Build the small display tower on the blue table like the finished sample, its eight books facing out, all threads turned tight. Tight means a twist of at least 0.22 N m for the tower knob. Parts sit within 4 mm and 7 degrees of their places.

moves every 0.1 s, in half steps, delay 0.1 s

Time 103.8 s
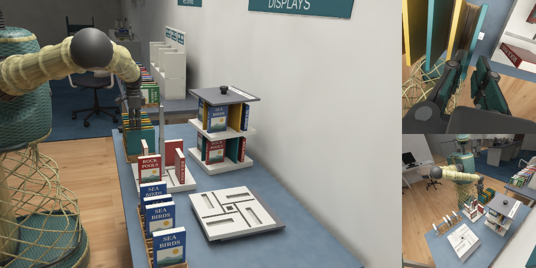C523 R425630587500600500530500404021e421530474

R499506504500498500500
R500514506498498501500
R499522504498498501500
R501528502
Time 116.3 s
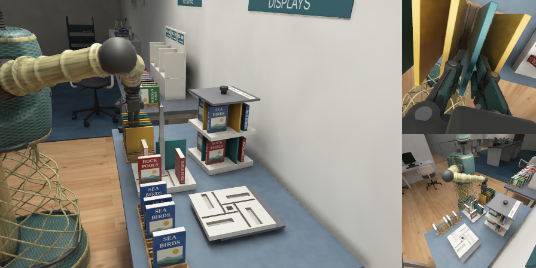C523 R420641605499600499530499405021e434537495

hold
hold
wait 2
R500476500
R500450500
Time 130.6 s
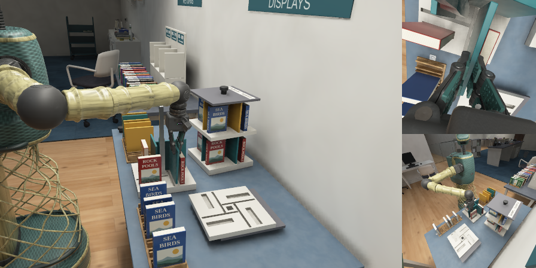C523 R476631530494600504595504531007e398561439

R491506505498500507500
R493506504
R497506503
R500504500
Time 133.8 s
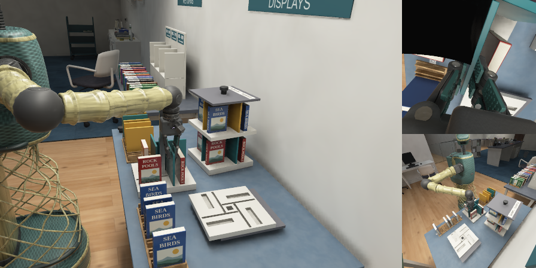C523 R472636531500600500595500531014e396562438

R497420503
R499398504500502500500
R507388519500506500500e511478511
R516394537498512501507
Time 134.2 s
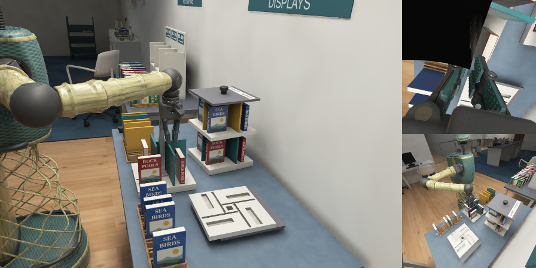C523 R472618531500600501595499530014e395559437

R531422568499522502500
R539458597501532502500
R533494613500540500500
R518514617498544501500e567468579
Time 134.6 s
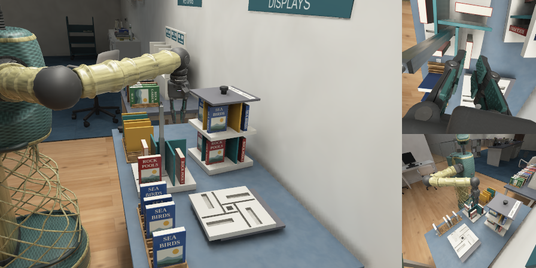C523 R479604548500600501599500511021e406550447

R484524614500544500500e556484570
R454526610500544500500e543486557
R428524601502542499500e532484547
R416522596502540499500e526484543
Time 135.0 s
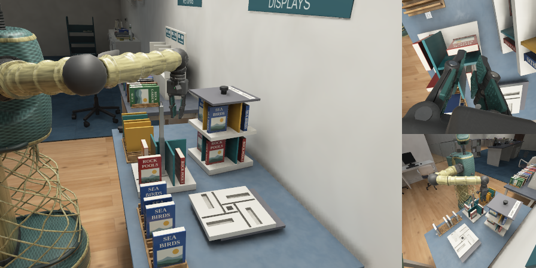C523 R473609572500600499598500478021e418545463

R413522590500540500500e527484544
R413522590500540500500e531486554
R413522590501540502500e533486559
R413522590502540501500e533484566
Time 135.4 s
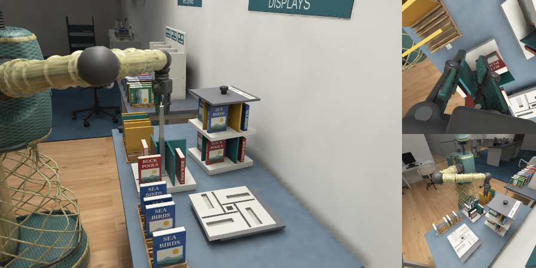C523 R455613592501600499586499450021e425541474

R413522590502540501500e532482572
R413522590501538502500e534480584
R413524590501538502500e532478593
R413522590501540502500e531482597
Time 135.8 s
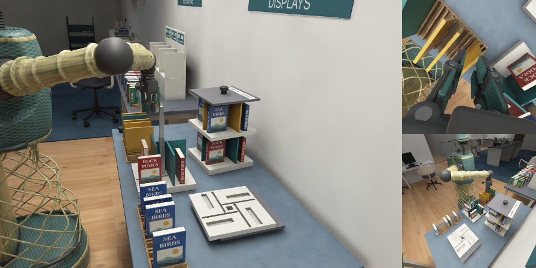C523 R436618611501600499568499426021e432536491

R412522588501540502500e528486602
R414522588501538502500e523486608
R420522584502536501500e518490605
R428524576502532499500e514494598
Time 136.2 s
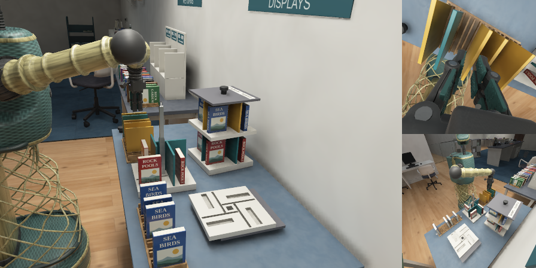C523 R418623630500600498543498410021e438532514

R453532548500522500500e512506567
R477538521501510502500
R495526505
hold
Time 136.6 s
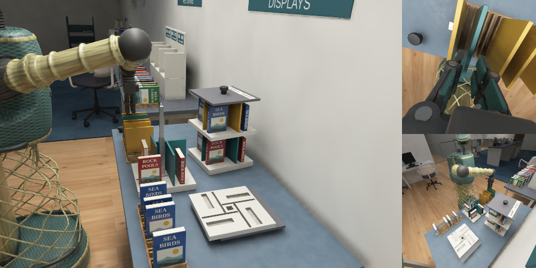C523 R409630639500600498530498405021e441533530

hold
R498498501
hold
hold
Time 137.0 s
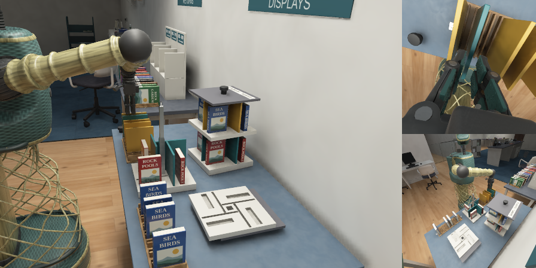C523 R409630639500600499531499405021e441533530

hold
R501520502
R501542502
R500550500e509530510
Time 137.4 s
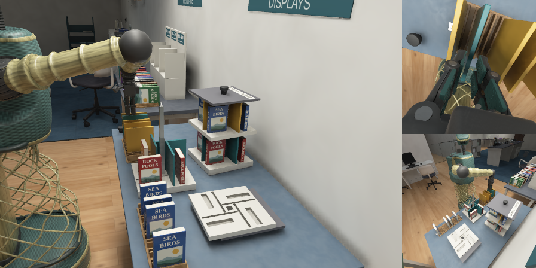C523 R409633639500600499531499405021e441534530

R500544500e508530508
R500526500
hold
hold
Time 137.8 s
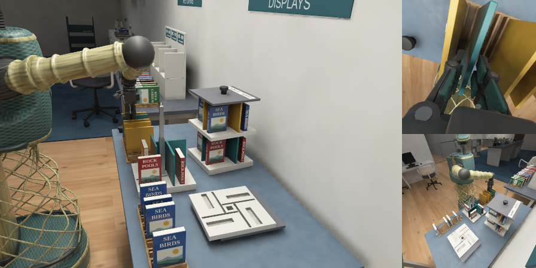C523 R409641639500600499531499405021e443539532

R498498501500500500479
hold
hold
hold
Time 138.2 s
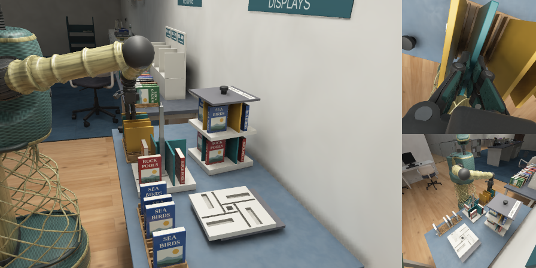C523 R409641639500600499531499405007e443539532

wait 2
R500476500
R500450500
R499424498e488464480
R500406494e484458473
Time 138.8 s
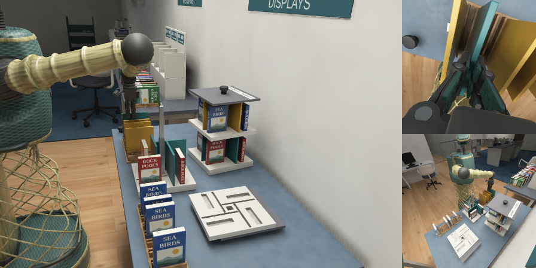C523 R409636639500600499531499405007e442536531

R506394484e480450458
R509386471502500499500e473446445
R511386456e470452427
R515394442e469466417
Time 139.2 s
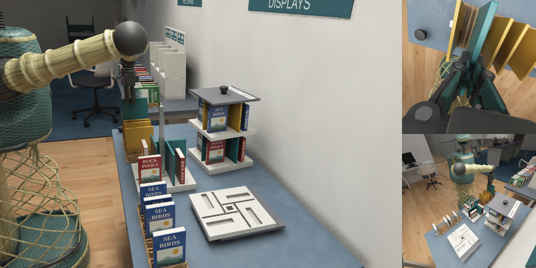C523 R410613636500600500531500405007e437525522

R522406428e468478405
R527418416499500498500e463486396
R528428405e459494389
R528434399e457506387
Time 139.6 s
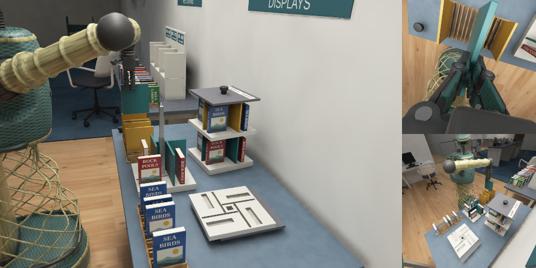C523 R415592621500600501531500405007e430520501

R530438396500500500500e453514389
R532440396e449518392
R532440396499500498500e447522398
R530440398499500498500e447526407
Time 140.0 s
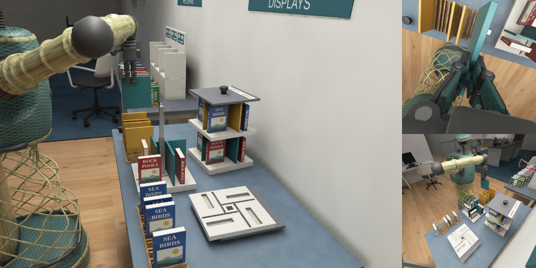C523 R421578598500600502531501405007e419522477

R530440398499500498500e447530413
R530440396e446530417
R530440396499502498500e449534427
R532440396
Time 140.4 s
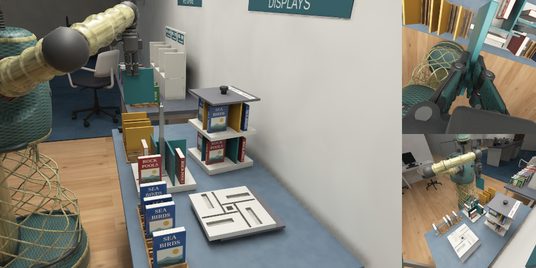C523 R427565576501600503531502405007e407529457

R532442398500500500500
R532440398
R535440399499500498500
R536444403
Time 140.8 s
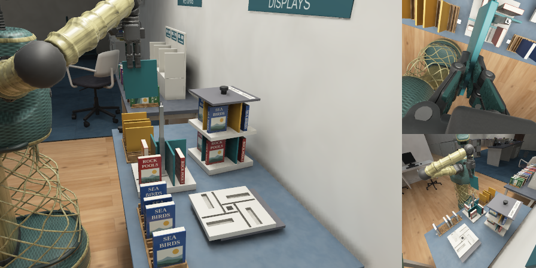C523 R434552553502600504531503405007e397536444

R535470416499500498500
R533506431e480542472
R527556449
R522596465
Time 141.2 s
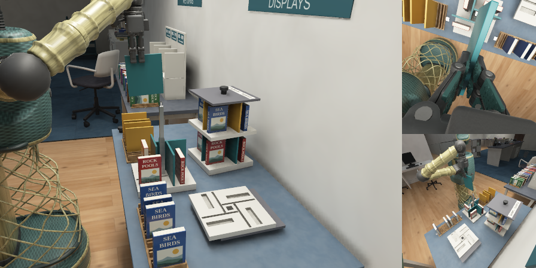C523 R441545535503600505531504405007e390543437

R512616482
R504620493
R501620498
R500620500
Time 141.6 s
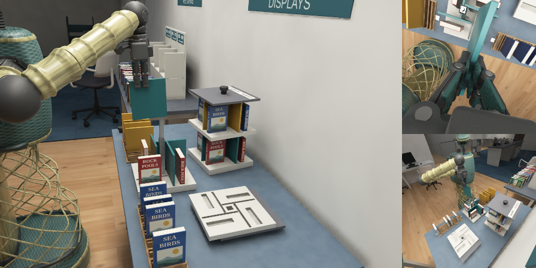C523 R445569529503600504531503405007e385555431

R500620500
R499620502
R499620502
R499620502
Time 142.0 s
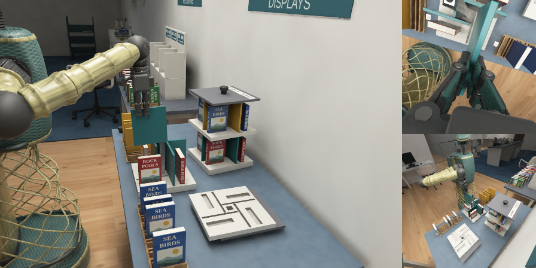C523 R445596529502600504531503405007e380564427

R500620500
R500614500
R501590502
R499560502
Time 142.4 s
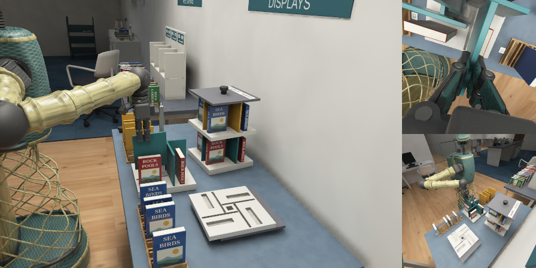C523 R445623529502600504531503405007e378568425

R499528502
R498508501
R500498500
hold
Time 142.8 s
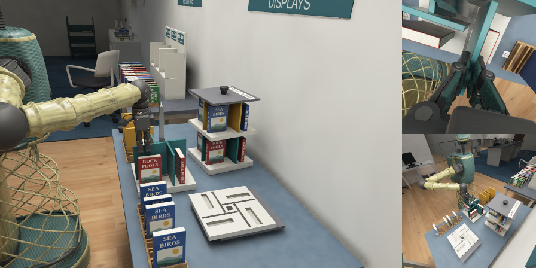C523 R444631529503600504531503405007e378569425

hold
hold
R501500504502500499500
R502504506504500501500
R502506508506500500500
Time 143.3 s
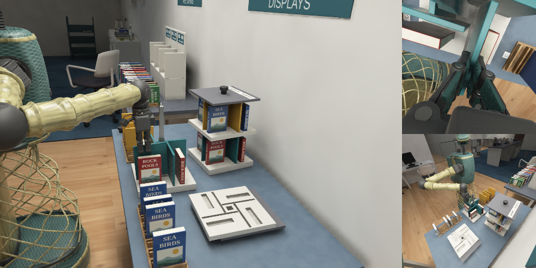C523 R445631530503600506531504405007e378569425

R502508508506500500500
R500506506504500501500
R499506502
R498504499
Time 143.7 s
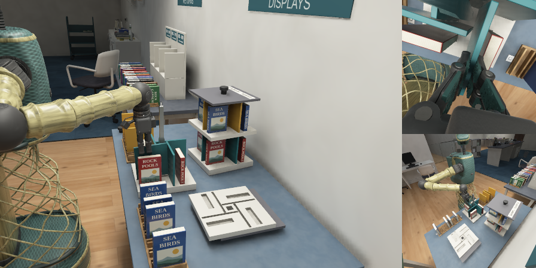C523 R445633531502600509531508405007e377570425

R496502495
R496500493
R498500501496500501500
R500500508492500500500
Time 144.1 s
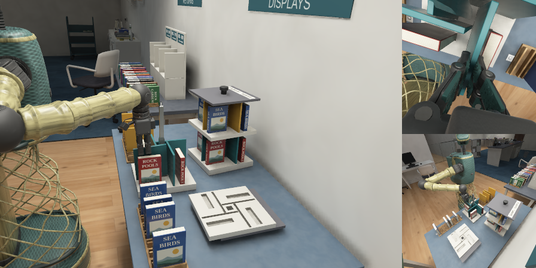C523 R445634530502600510531509405007e376571424

R501502512490500501500
R501502510490500501500
R499500511492500500500
R501502510492500502500
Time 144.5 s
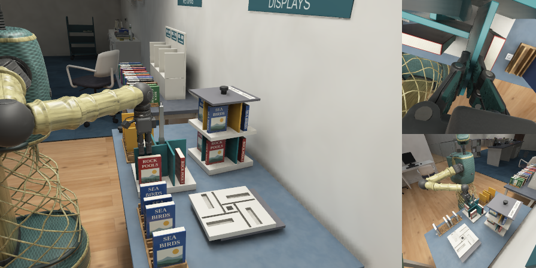C523 R445635532501600503531503405008e381568427

R501504510492500502500
R500506506
R499508504
R501508502
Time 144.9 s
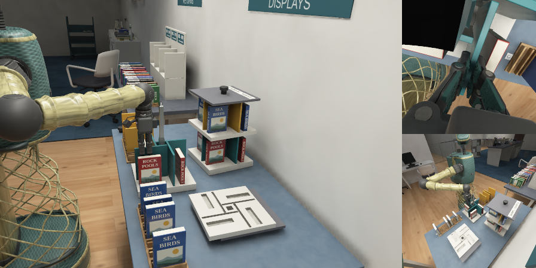C523 R445636533500600499531499405008e385565430

hold
R501500502502500499510
R499500502502500499506
hold
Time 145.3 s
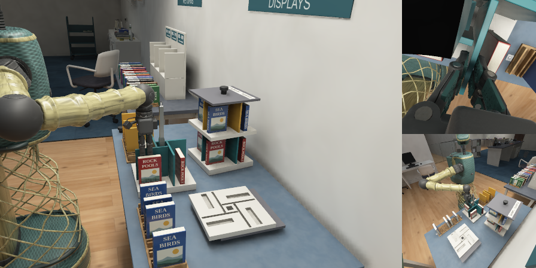C523 R445637534500600500531500405018e386565430

hold
hold
hold
hold
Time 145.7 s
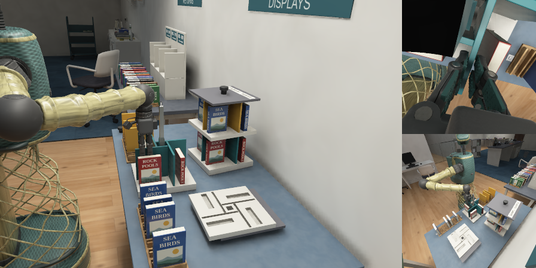C523 R445637534500600500531500405014e385565430

hold
hold
R500476500
R500450500
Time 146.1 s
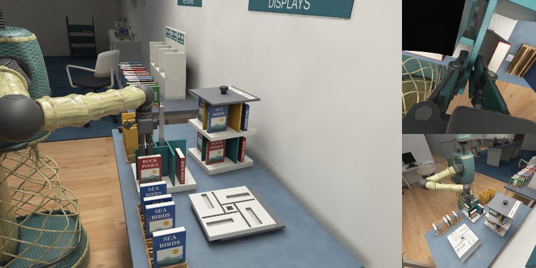C523 R445637534500600500531500405014e385565430

R506432492
R519428480500500500540
R542454457
R565486434
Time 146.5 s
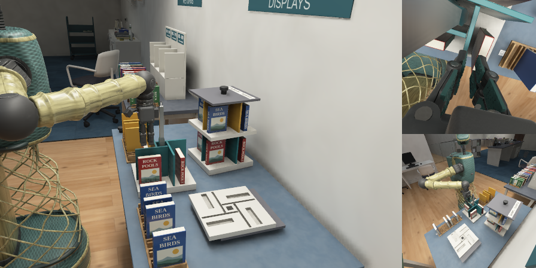C523 R449622530501600500531500405025e384564429

R578510421
R583520417
R583522417
R582524415
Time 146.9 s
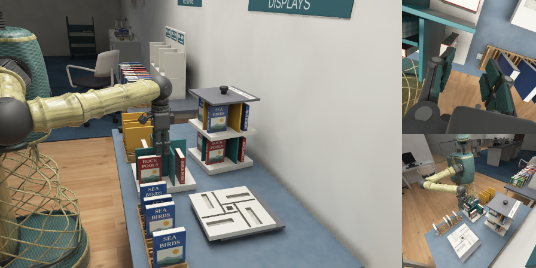C523 R466625513500600501531501405054e381566427

R582524415
R584524415e514502506
R584524415
R584526415
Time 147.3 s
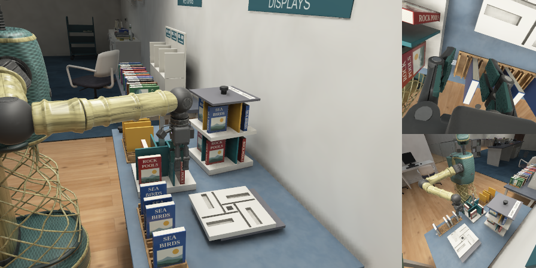C523 R484630494499600501531501405054e382566428

R585524416
R583524417
R581522418497502497500e540492526
R581522418e544494531
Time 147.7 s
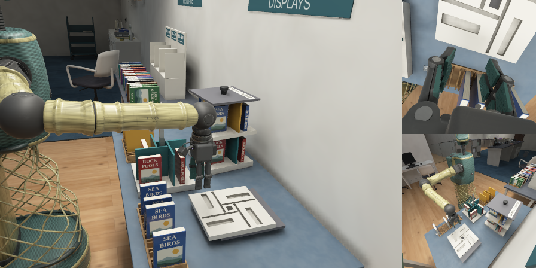C523 R502635475499600501530501405054e389564432

R582524419e552494540
R580526422
R569544435
R553560450
